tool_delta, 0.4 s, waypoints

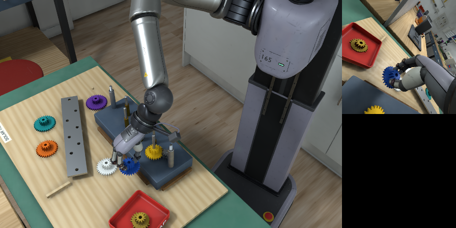R -105 773 538, 0 100 0, -87 -1 -50, 18, tips 13 24 104, 21 55 105, 5 55 104, -8 34 50. Base. Camera 1730, 0 74 68, 100 -1 0

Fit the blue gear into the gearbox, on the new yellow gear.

R472448423500499508485t502519494i498490497m500491497r500501498 B500500500
